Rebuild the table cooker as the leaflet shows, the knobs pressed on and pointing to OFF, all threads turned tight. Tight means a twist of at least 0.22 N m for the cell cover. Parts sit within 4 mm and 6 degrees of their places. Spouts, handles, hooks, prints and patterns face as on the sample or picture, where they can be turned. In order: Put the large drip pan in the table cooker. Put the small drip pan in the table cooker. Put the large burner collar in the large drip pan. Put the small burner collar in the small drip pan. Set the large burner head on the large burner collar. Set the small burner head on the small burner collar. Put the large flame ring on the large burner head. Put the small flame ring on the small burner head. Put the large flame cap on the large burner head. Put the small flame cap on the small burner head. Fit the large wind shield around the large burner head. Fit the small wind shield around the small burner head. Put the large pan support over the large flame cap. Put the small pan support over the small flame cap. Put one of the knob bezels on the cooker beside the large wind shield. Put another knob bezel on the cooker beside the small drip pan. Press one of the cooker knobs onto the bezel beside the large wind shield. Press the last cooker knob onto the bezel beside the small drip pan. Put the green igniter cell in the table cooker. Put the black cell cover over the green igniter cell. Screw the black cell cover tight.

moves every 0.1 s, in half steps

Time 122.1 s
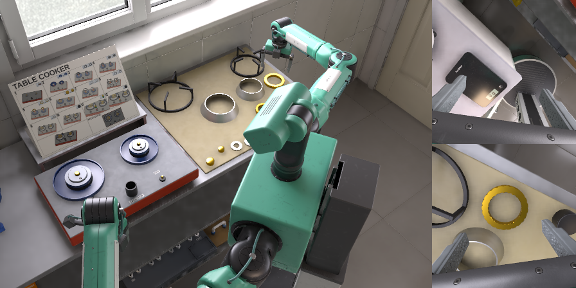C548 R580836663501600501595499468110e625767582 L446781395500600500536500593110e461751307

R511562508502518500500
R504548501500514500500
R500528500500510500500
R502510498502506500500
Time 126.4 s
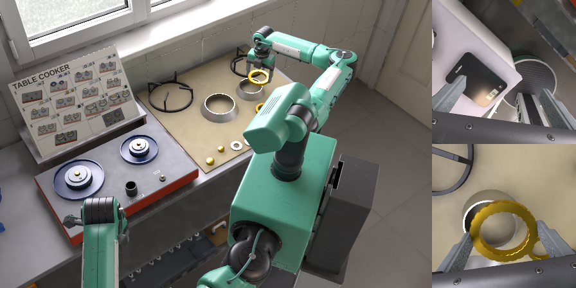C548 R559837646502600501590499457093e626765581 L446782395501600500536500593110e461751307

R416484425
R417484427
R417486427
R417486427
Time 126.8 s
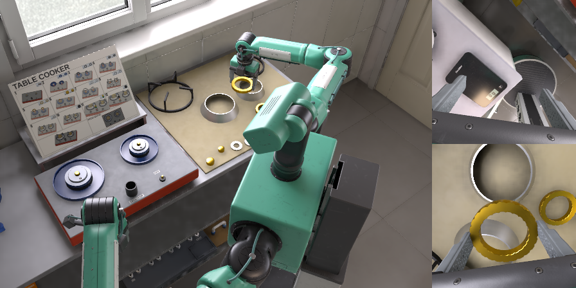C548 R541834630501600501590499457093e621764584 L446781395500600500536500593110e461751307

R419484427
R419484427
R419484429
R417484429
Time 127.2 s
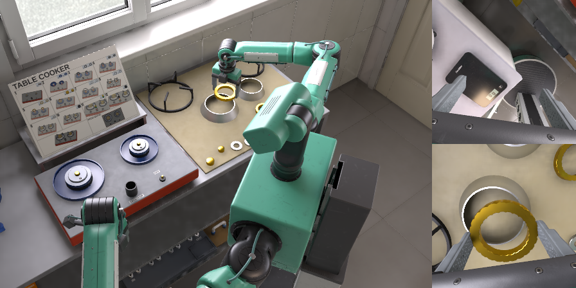C548 R520831612501600501590500457093e611761589 L446781395500600500536500593110e461751307

R419484429
R419484427
R417484427
R417484427e414482519 Le499500504
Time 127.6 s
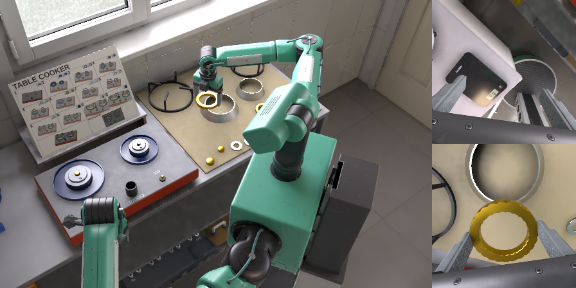C548 R501829596501600501590499457093e596759594 L446781395500600500536500593110e461751307

R419484429e411480515
R417482429500500500500e404478510
R419486429
R419484429
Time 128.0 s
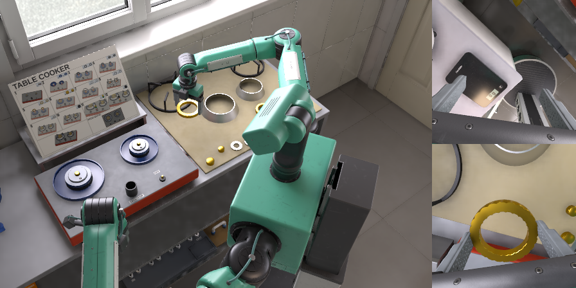C548 R482826580501600501590499457093e576754596 L446782395501600500536500593110e461751307

R419484429
R417484427
R419486429
R419486429
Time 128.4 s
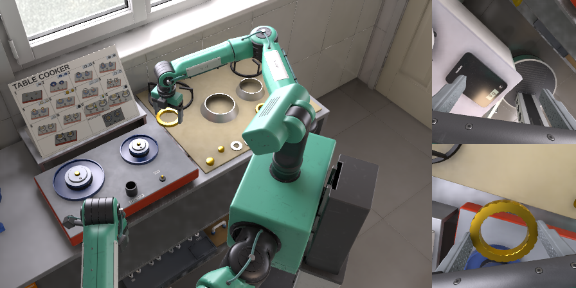C548 R464824564501600500590499457093e554752594 L446782395500600500536500593110e461751307

R417488429e399484472
R417490429
R417492429
R417496429
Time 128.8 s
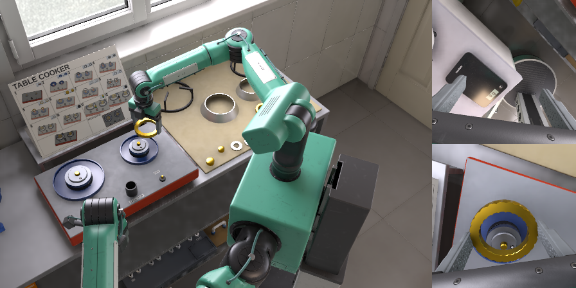C548 R445823548501600500590499457093e532749587 L446782395501600500536500593110e461750307

R417496429
R419496431
R419496431e410502436
R417496429e413502430
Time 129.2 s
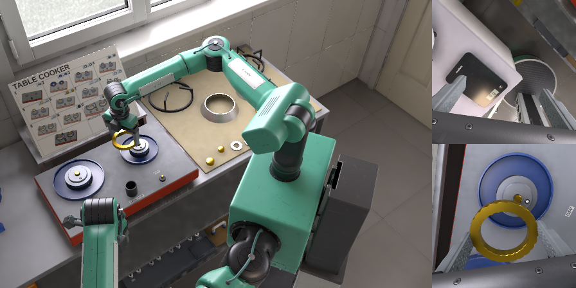C548 R426823532501600500590499457093e512750575 L446782395500600500536500593110e461750307

R415496429e416504423
R417498431
R417496431
R417496431
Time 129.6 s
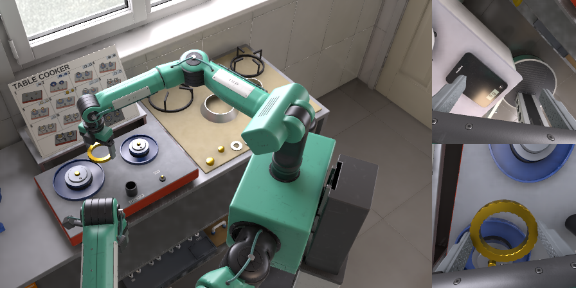C548 R407823516502600500590498457093e494751557 L445782395500600500536500593110e461750307

R419498431
R424504434501500504500
R438518450
R459530468
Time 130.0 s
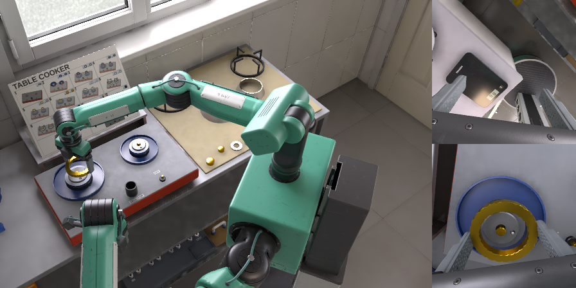C548 R392827503501600500590499457093e481756535 L445782395501600500536500593110e461750307

R478530485
R493522495
R500510500
hold
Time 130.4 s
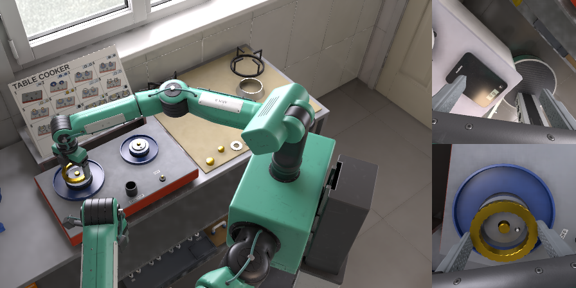C548 R389831501500600500590500457093e479760528 L445782395501600500536500593110e461750307

hold
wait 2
R505498503
R507496505
R509496505
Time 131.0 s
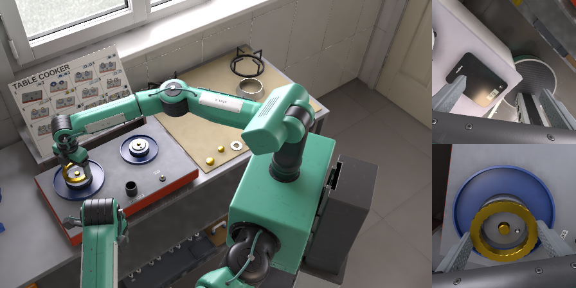C548 R390831501500600500590500457093e479760529 L445782395501600500536500593110e461750307

hold
hold
hold
R502504500
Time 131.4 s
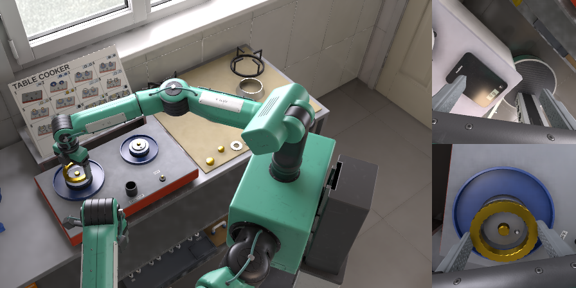C548 R390832502500600500590500457093e479760530 L445782395501600500536500593110e461750307

R502510500
R502514502
R502512502
R504510501
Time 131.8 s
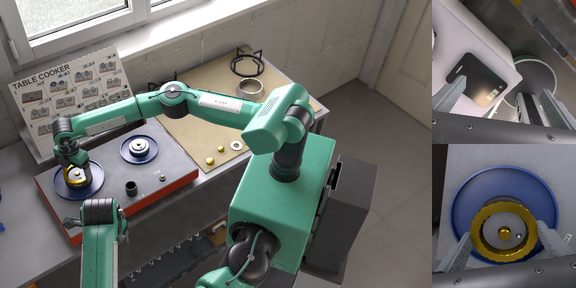C548 R390835502500600500590500457093e479762529 L445782395501600500536500593110e461750307

R504506501500500500515
R504502501
hold
hold
hold
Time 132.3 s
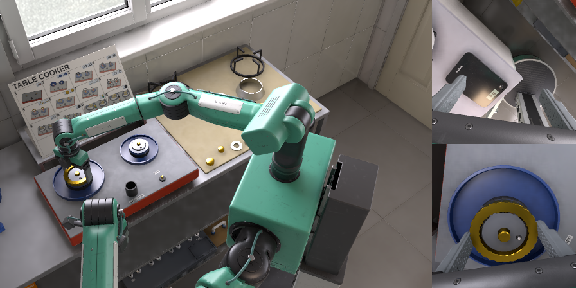C548 R390836502500600500590500457093e479763528 L445782395501600500536500593110e461750307

hold
hold
hold
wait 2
R505480503
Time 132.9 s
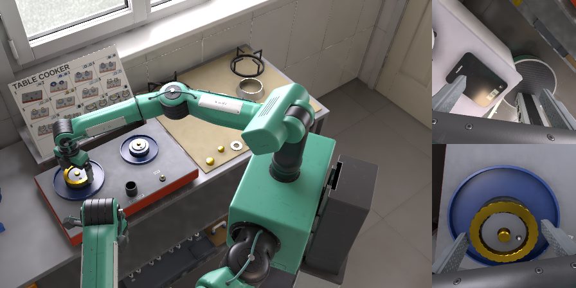C548 R390836502500600500590500457108e479763528 L445782395501600500536500593110e461750307

R509460505
R522448511
R535450521
R558464538
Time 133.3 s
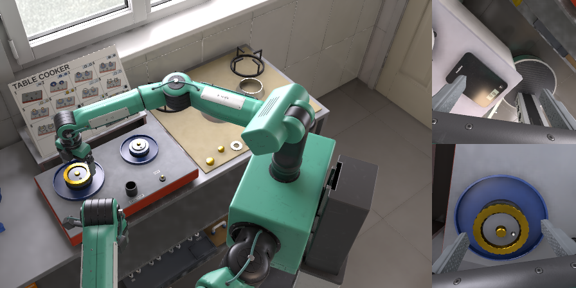C548 R393828503500600500590500457108e482757536 L445782395501600500536500593110e461750307

R578480549500498500485
R589492556
R595498557500498498500e564482590
R595498559500496498500e567486583
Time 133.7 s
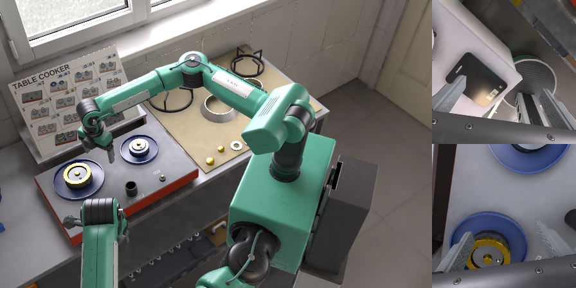C548 R409824514500600500591500458093e495751558 L446782395501600500536500593110e461751307

R593498557e570490577
R593500557e573496572
R595500559500498498500e578494567
R593500559500496498500
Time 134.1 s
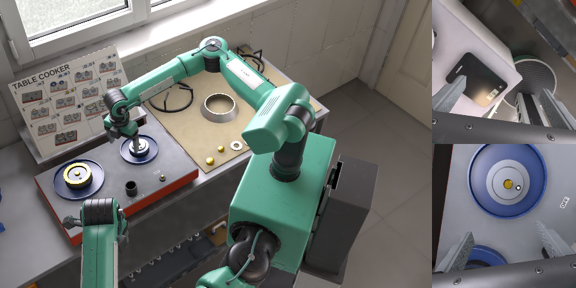C548 R432824528500600500592500460093e512749575 L446782395501600500536500593110e461751307

R593500559
R593498559500498498500
R595500559500498498500
R593500557500496498500
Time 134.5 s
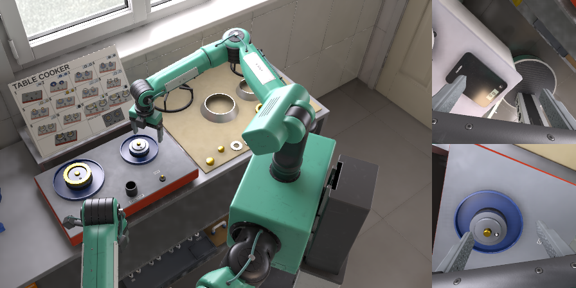C548 R452824541500600500592500462093e532749587 L446782395501600500536500593110e461751307

R593502557e594502537
R593506555500498500500
R591510556500498500500
R591514556500498498500
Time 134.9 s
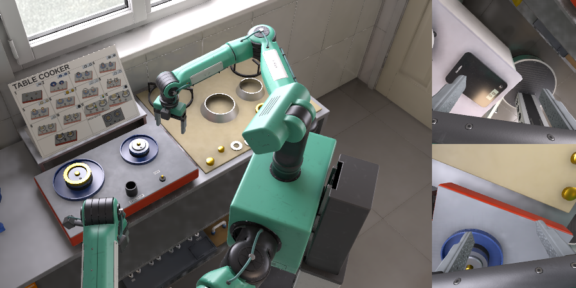C548 R472825554500600500593500464093e555751594 L446782395501600500536500593110e461750307

R591514556500498498500
R589514556500496500500
R591514556
R591514554500498498500
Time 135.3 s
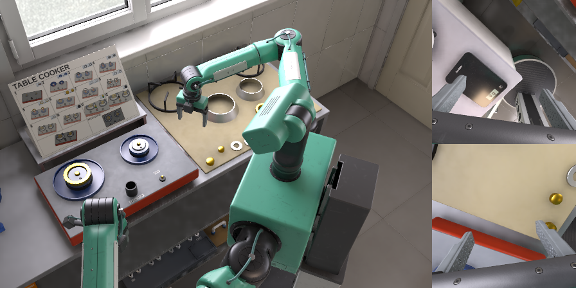C548 R492828567500600500594500466093e579756596 L446782395501600500536500593110e461750307

R589514554500498498500
R589514554500498500500
R589512554500498500500
R591512556
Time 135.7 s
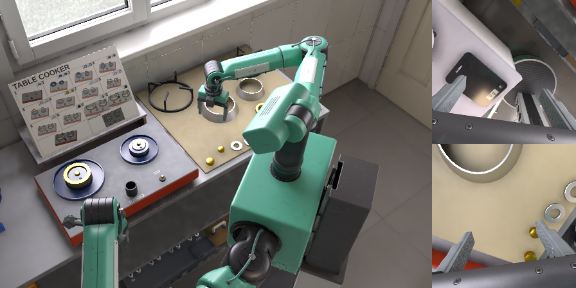C548 R511831580500600500595500467093e603760592 L446782395501600500536500593110e461750307

R591514556502496500500e590520463
R591516554e585522461
R589514554500498500500e579522458
R589514556500498498500e575522457
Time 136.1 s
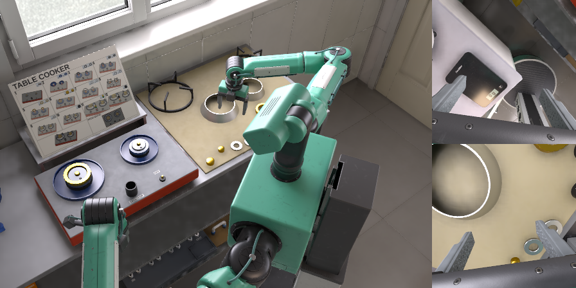C548 R531835592501600500595500469093e623765583 L446782395501600500536500593110e461751307

R589514556500498500500e566516456
R591514556500498500500e564510454
R591514554502496500500e553506458
R587516554e545510461
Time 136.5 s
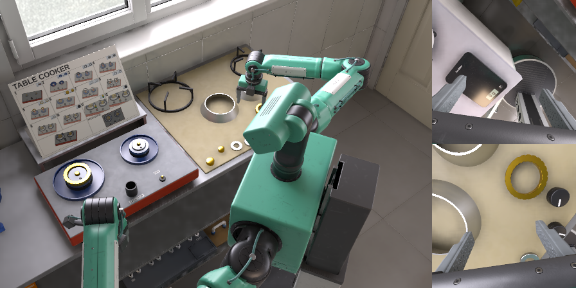C548 R551838605501600501596499472093e637768573 L446781395500600500536500593110e461750307

R580520549500498500500
R564530539500498500500
R544540526
R522534515
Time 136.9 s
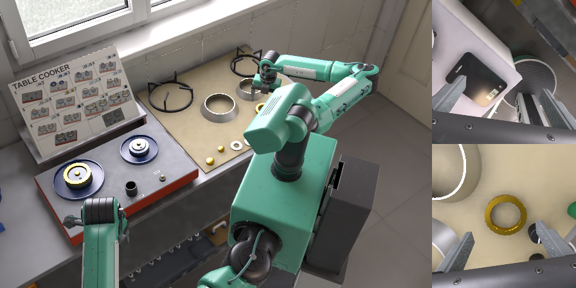C548 R564843614501600500596499473093e643768568 L446781395500600500536500593110e461751307

R509522507
R504510501
hold
R502498498500498500500
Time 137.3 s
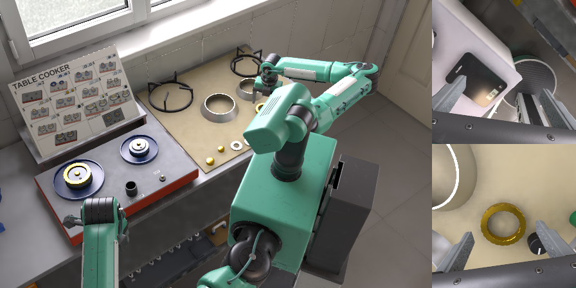C548 R566848616501600501596499473093e643768568 L446782395501600500536500593110e461750307

Re500504500
hold
hold
hold
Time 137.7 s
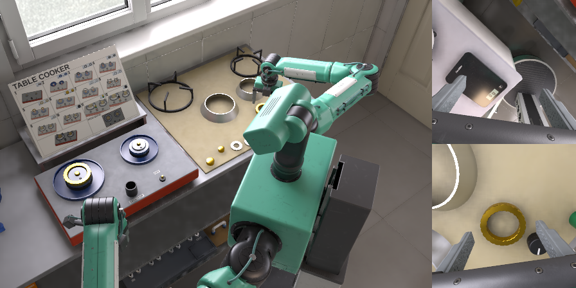C548 R566848615501600501597499474093e643768568 L446781395500600500536500593110e461751307

hold
R499498496
R497498494
hold
hold
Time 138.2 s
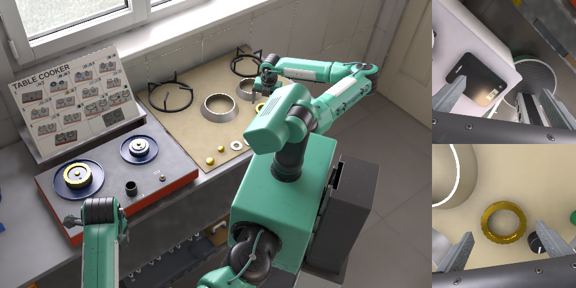C548 R566848615501600501597499474093e643768568 L446782395500600500536500593110e461751307

hold
R502510498
R502524498502500500500
R502528500
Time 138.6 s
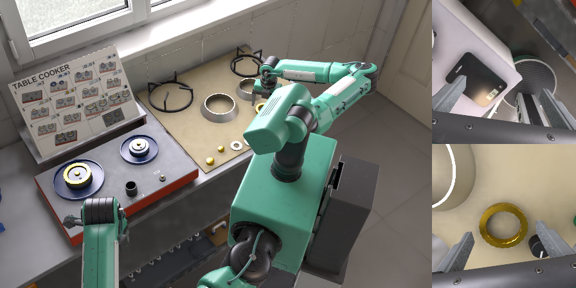C548 R566852615501600501597499474093e642768568 L446782395500600500536500593110e461751307

R500526500e495504505
R500518498e493508505
R502512498
hold
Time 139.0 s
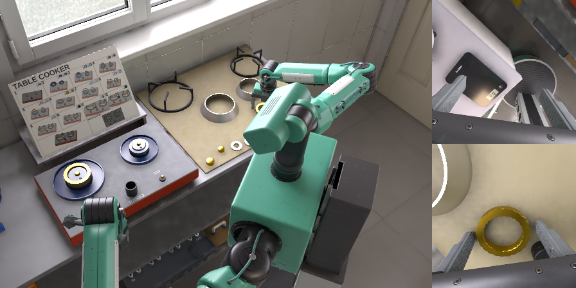C548 R566856615501600501597499474093e641769569 L446782395500600500536500593110e461751307

R500500500
R500498498500502500460
R500498498500502500460
R502498498500500500460
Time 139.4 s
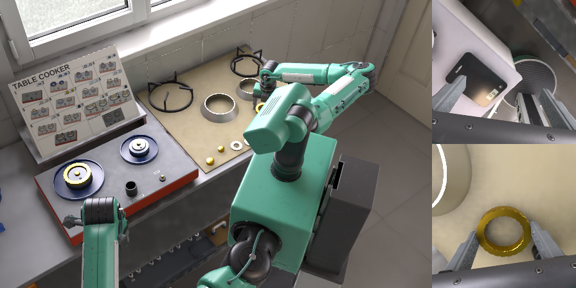C548 R566856615501600501596499473075e641769570 L446782395500600500536500593110e461751307

R502498500500500500460
R502498500500500500490
R502498498500500500490
R502498498500500500490
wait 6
R500480498
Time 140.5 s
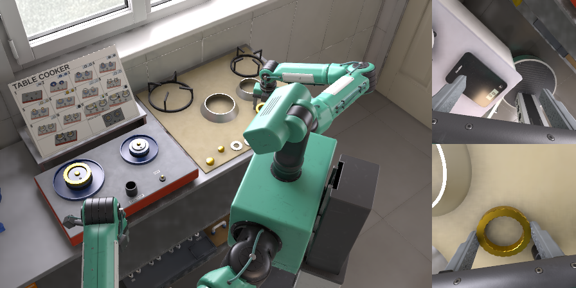C548 R566856615502600501596499473075e641769570 L446782395500600500536500593110e461751307

R497460496
R488444490e507504493
R477434481
R453442470
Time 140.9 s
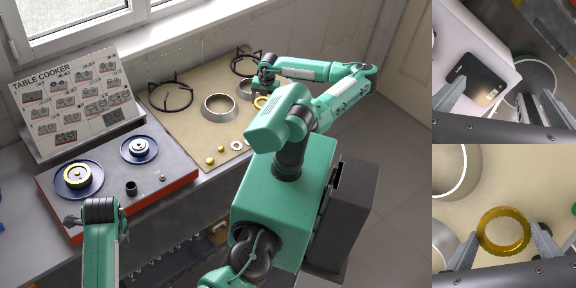C548 R562843612501600501596499473075e642769568 L446781395500600500536500593110e461750307

R431456457
R418470449e459498536
R413476446e447498542
R411478446e442492545
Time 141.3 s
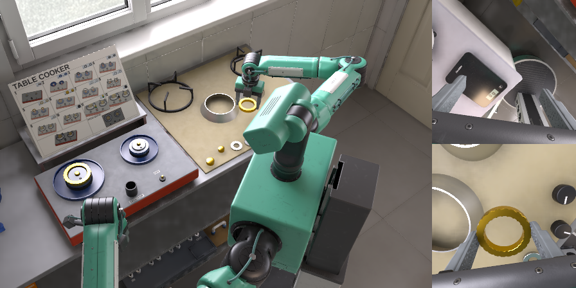C548 R543838601502600501596499473075e633767576 L446782395501600500536500593110e461751307

R413480446
R411480444
R411482444
R411480446
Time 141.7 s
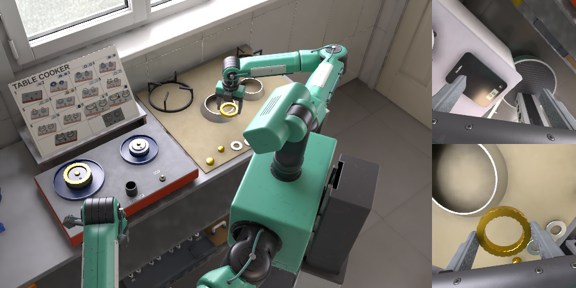C548 R523834589501600501596499473075e617763586 L446782395500600500536500593110e461750307

R411480446
R411480446
R411480446
R413480446
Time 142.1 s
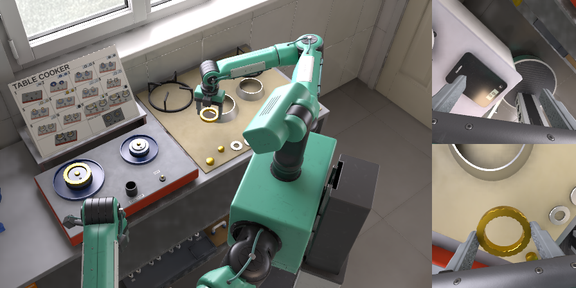C548 R503831577501600501596499473075e596759594 L446782395500600500536500593110e461750307

R413480446
R411480446e390474510
R411480446e391470504
R412478448
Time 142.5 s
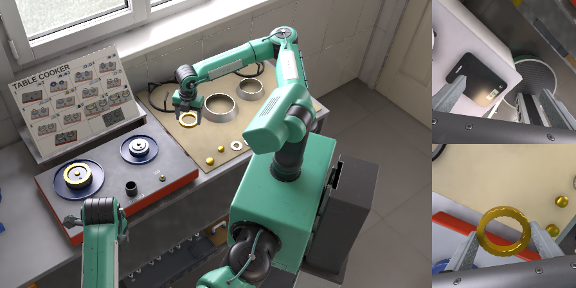C548 R483827565501600500596499473075e572753596 L446782395500600500536500593110e461751307

R414480448
R411480446
R411482446
R411484446
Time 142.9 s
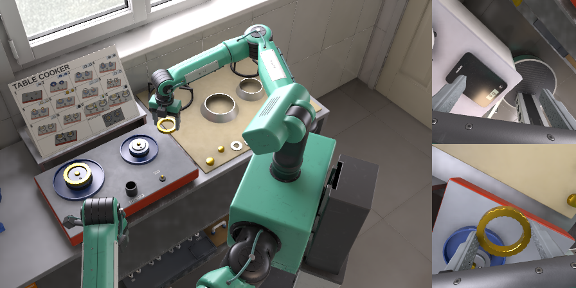C548 R463824553501600500596499473075e549750593 L446782395500600500536500593110e461751307

R411488446
R414494448e403490461
R420504451
R438518462
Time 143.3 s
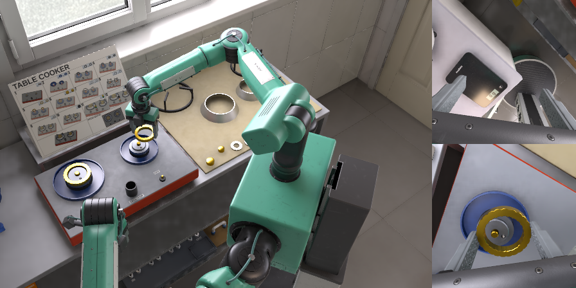C548 R444824542501600500596499473075e528748585 L445782395501600500536500593110e461751307

R458530476
R478528487
R493522493
R500512498
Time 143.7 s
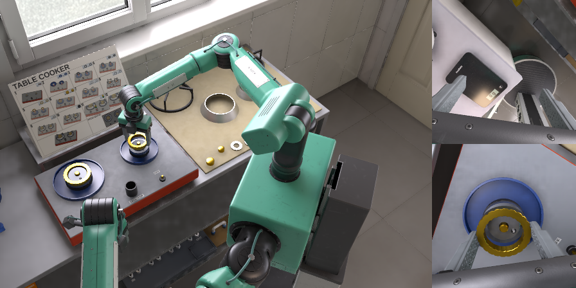C548 R439831539501600500596499473075e521751581 L446782395501600500536500593110e461751307

hold
hold
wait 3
R505496503
hold
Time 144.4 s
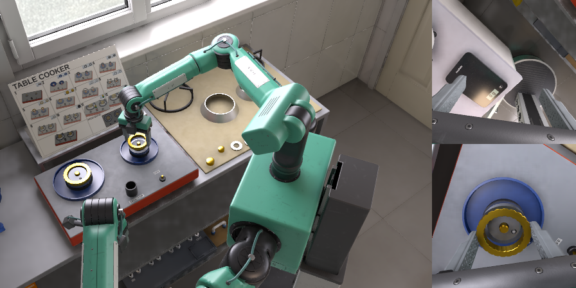C548 R439831539501600500596499473075e521752581 L445782395501600500536500593110e461751307

R504498501
hold
hold
R502504500
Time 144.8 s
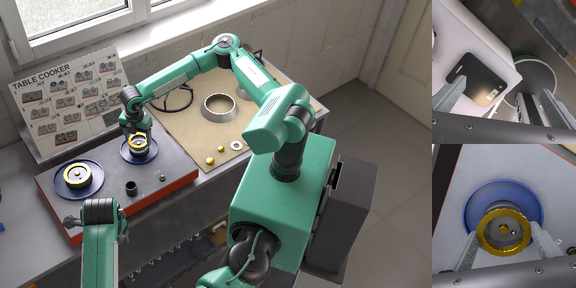C548 R440831539501600500596499473075e521752581 L446782395501600500536500593110e461751307

R500512498
R500514498
R502514500
R504512499
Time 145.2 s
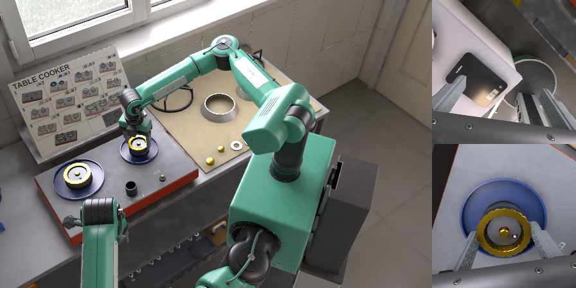C548 R439835539501600500596499473075e520753581 L445782395501600500536500593110e461751307

R504508499498500500514
R502502500
hold
hold
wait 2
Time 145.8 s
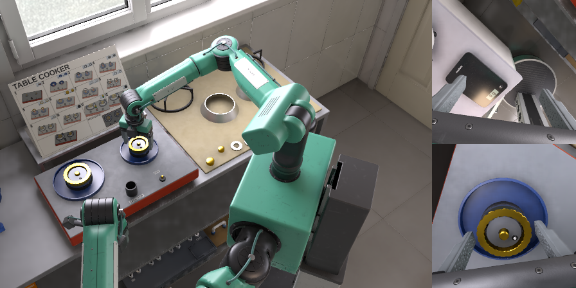C548 R439835539501600499596499473089e520754581 L446782395501600500536500593110e461751307

R504482501
R508464501
R520452499
R536452499
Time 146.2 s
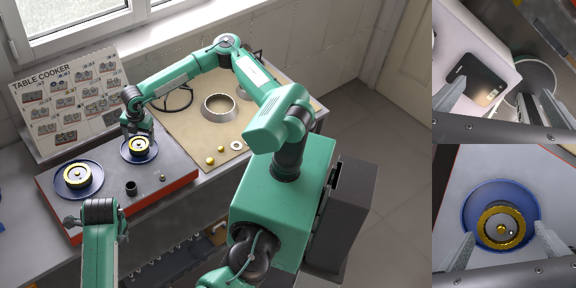C548 R441829539501600499596499473089e522751582 L445782395501600500536500593110e461751307

R561464501e544480522
R583480500500500500460e559484528
R597494500500500500460e571494532
R601504500500500500461e573504530
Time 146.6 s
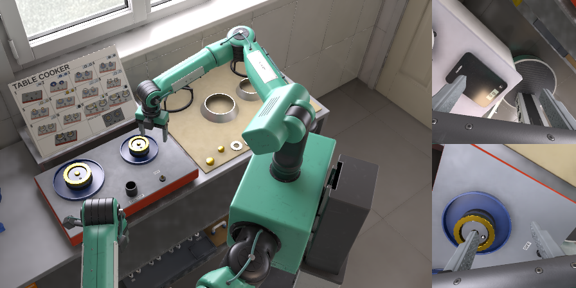C548 R458824539500600499596500473066e536748588 L446782395501600500536500593110e461751307

R601514500e575510528
R599520500e570514522
R601524500e574516520
R601526498e571518514
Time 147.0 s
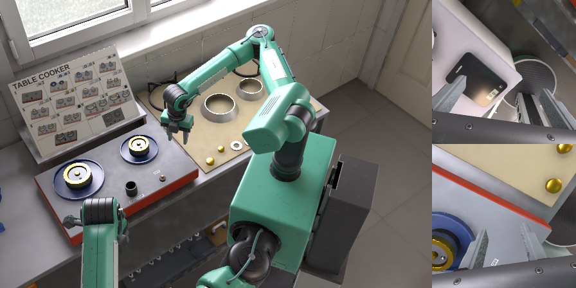C548 R480828539500600499596500473049e553750594 L446782395501600500536500593110e461750307

R599528498
R595530498
R587538500
R571546500
